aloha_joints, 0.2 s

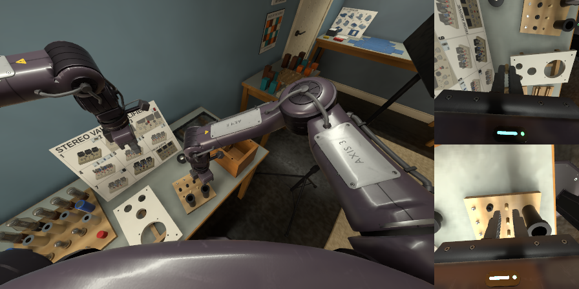R joints 95 -5 -122 87 -58 7 59, 407 65 891, 0 0 -100, -83 -56 0, 20. L joints 133 58 -127 115 -81 19 85, 431 285 1098, 0 0 -100, -84 -55 0, 7. Torso joints 804. Base. Head 0 52. Camera 131 3 1508, 61 0 -79, 0 -100 0
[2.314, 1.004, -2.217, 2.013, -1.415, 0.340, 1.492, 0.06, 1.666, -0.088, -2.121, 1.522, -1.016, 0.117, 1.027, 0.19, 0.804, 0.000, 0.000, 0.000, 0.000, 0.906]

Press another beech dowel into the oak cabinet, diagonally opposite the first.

[2.314, 1.003, -2.217, 2.012, -1.414, 0.340, 1.492, 0.00, 1.661, -0.088, -2.123, 1.519, -1.014, 0.114, 1.029, 0.19, 0.804, 0.000, 0.000, 0.000, -0.003, 0.905]
